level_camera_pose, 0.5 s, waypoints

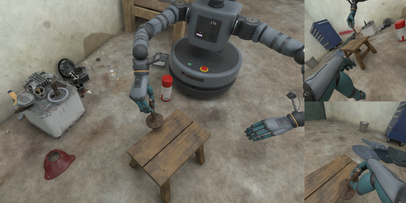R -1 630 510, 38 91 -18, -42 0 -91, 11, tips 15 31 124, 23 57 125, 7 57 125, -10 43 56, -22 42 51. L 468 769 485, -32 94 7, 93 30 20, 84, tips 15 3 125, 22 -96 126, 4 -97 126, -12 -97 121, -28 -96 107. Camera 972, 0 76 65, 100 0 0
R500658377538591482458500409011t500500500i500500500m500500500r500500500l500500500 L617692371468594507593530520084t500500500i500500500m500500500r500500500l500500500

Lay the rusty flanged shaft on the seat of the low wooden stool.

R506658368539591484462500408000t504523492i498487495m499490495 Ll500498500
